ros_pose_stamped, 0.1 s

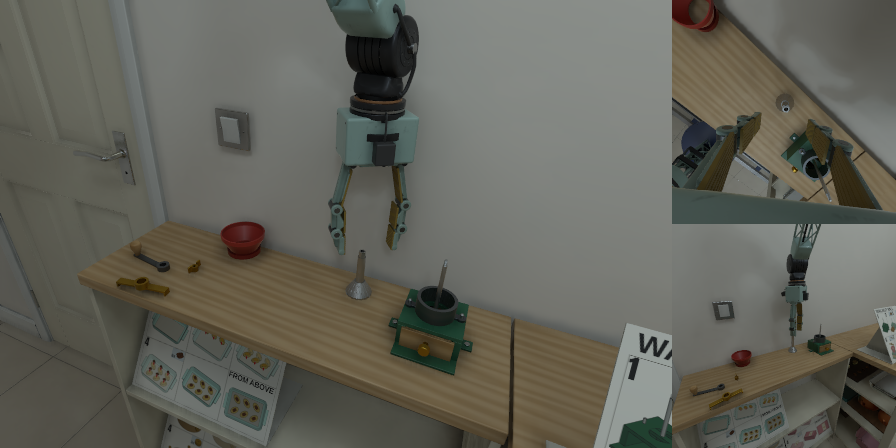R 797 -184 1009, 0 -2 -100, 56 -83 2, 90. Camera 176 -356 1395, 82 31 -49, 38 -92 5
pose: {position: {x: 0.7967, y: -0.1836, z: 1.0095}, orientation: {x: 0.955, y: 0.296, z: -0.001, w: 0.009}}
gripper: {position: 0.0901}

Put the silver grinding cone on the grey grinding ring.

pose: {position: {x: 0.8139, y: -0.1725, z: 1.0028}, orientation: {x: 0.956, y: 0.293, z: 0.000, w: -0.001}}
